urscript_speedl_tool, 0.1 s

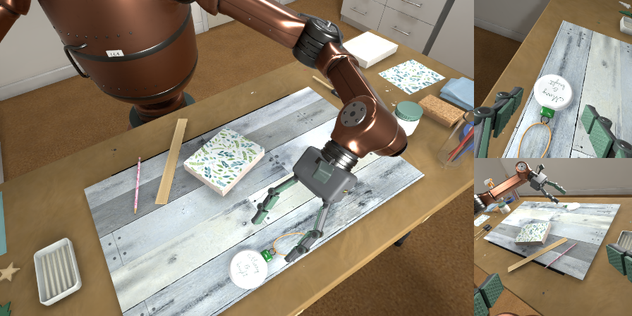R -561 326 483, 86 48 -19, -28 11 -95, 138. L 48 541 250, -58 69 -44, -60 0 80, 87. Camera 626, -4 77 64, 100 6 0

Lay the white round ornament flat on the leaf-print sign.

speedl(in_tool([0.000, 0.000, 0.000, 0.00, 0.00, 0.00]), a=5) # right
rq_move(0) # right
speedl(in_tool([-0.001, -0.001, 0.018, -0.03, 0.01, 0.00]), a=5) # left
rq_move(153) # left
